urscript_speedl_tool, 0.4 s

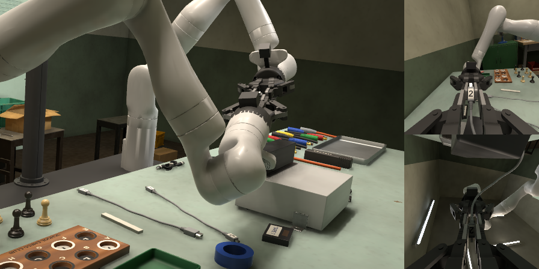R 130 111 970, 21 -26 94, -95 19 27, 10. L 140 97 1020, -24 15 -96, -95 19 26, 21. Camera 340, 2 19 98, 99 -11 0

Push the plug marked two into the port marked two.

speedl(in_tool([0.000, 0.000, 0.000, 0.00, 0.00, 0.00]), a=5) # right
rq_move(255) # right
speedl(in_tool([0.000, 0.000, 0.000, 0.00, 0.00, 0.00]), a=5) # left
rq_move(255) # left
